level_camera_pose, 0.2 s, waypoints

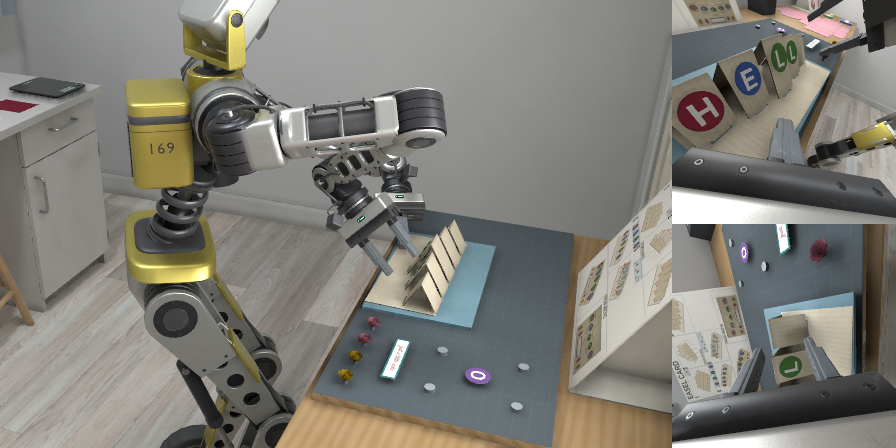R 145 713 1309, 64 68 -36, -68 72 15, 56. L 171 776 1504, 7 46 -88, -100 0 -8, 0. Base. Camera 817, 1 44 90, 100 -3 0
R536678577564568464432572515056 L543694626507546412400500492000 B500500500

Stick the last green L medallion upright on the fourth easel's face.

R536677569551576459424562519056 L543692626507547412400500492000
